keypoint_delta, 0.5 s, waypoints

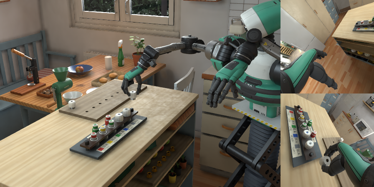R -52 626 1548, 0 100 0, -97 0 -22, 30, tips 15 22 124, 24 67 125, 6 69 125, -10 43 56, -22 41 51. L 273 448 1039, 0 100 0, 86 0 51, 96, tips 15 12 123, 21 -106 124, 4 -106 125, -13 -107 122, -28 -104 102. Base. Camera 747, -1 38 93, 100 2 0

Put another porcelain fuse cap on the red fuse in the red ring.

R498501497487500496515500503t502517496i499491498m501492498r500500500l500500500 L498502496501500501501500501 B561526524
